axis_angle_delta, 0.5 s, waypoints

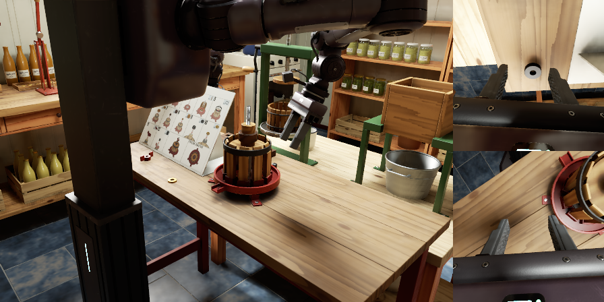R 313 -232 215, -37 23 -90, 53 85 0, 55. L 599 384 89, 4 18 -98, -97 25 0, 58. Base. Camera -487 -757 564, 67 64 -38, 69 -73 1

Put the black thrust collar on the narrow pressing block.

right position: 0.0 0.0 0.0
left position: 0.2 5.9 -4.8; rotation: 0.96 -0.30 -0.01 3.6
base: 0.0 0.0 0.0
